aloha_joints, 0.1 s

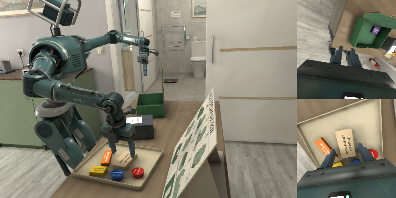R joints 57 78 -68 68 98 -77 -81, 417 -569 56, 5 17 -98, 92 -39 -2, 70. L joints 104 50 -106 96 -66 71 -140, 486 191 183, -1 -34 -94, 0 -94 34, 24. Torso joints 429. Base. Camera 556 -1370 522, -4 95 -31, 100 2 -6
[1.808, 0.874, -1.853, 1.667, -1.153, 1.230, -2.439, 0.22, 0.988, 1.360, -1.182, 1.183, 1.716, -1.345, -1.408, 0.64, 0.429, 0.000, 0.000, 0.000]

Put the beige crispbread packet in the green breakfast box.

[1.809, 0.875, -1.853, 1.668, -1.152, 1.232, -2.439, 0.22, 0.999, 1.332, -1.282, 1.134, 1.755, -1.263, -1.455, 0.64, 0.429, 0.000, 0.000, 0.000]
